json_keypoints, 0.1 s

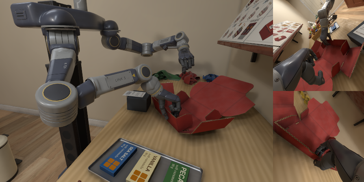R 499 -108 48, 16 -6 -98, 83 55 11, 16, tips 15 30 125, 24 60 126, 6 60 126, -10 40 66, -21 40 59. L 545 141 182, 19 -19 -96, -6 98 -20, 26, tips 16 -19 108, 16 -76 111, 6 -44 73, -10 -40 65, -21 -39 59. Base. Camera 525 -714 378, -27 90 -34, 96 28 -1
{"right": {"points": [479.4, -101.0, 166.4, 484.4, -117.6, 46.4, 513.9, -98.0, 50.1], "thumb": [15.0, 29.8, 124.8], "index": [24.2, 60.5, 125.7], "middle": [6.2, 60.3, 125.7], "ring": [-10.1, 40.2, 65.9], "little": [-21.3, 39.5, 59.3]}, "left": {"points": [521.8, 164.0, 298.0, 543.4, 163.7, 177.8, 546.2, 119.0, 187.1], "thumb": [16.2, -19.1, 107.6], "index": [15.7, -76.2, 111.5], "middle": [6.1, -43.6, 72.9], "ring": [-9.6, -40.1, 64.8], "little": [-21.4, -39.3, 58.6]}, "base": [0.0, 0.0, 0.000]}

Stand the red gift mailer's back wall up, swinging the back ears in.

{"right": {"points": [479.6, -100.8, 166.1, 488.6, -114.8, 46.6, 509.6, -100.7, 49.2], "thumb": [15.0, 35.7, 124.8], "index": [24.2, 54.5, 125.8], "middle": [6.2, 54.3, 125.8], "ring": [-10.5, 40.8, 65.5], "little": [-20.5, 39.6, 58.7]}, "left": {"points": [521.9, 163.8, 297.9, 543.4, 165.8, 177.1, 546.4, 116.4, 187.4], "thumb": [15.8, -15.4, 108.1], "index": [16.1, -78.4, 107.8], "middle": [6.1, -43.6, 74.3], "ring": [-9.7, -40.2, 66.0], "little": [-20.8, -39.2, 59.5]}, "base": [0.0, 0.1, 0.000]}
